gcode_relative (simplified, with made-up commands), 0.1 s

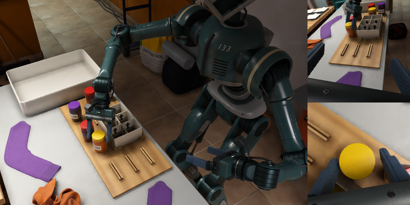R 590 -86 83, 35 36 -87, 72 -69 1, 68. L 392 295 236, 32 -90 -29, -90 -18 -41, 110. Base. Camera 852 754 993, -40 -64 -65, -85 53 0

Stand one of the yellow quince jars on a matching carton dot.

T1 G91 G1 X0.2 Y0.1 Z0.8 A0.0 B0.0 C0.0 S42.3
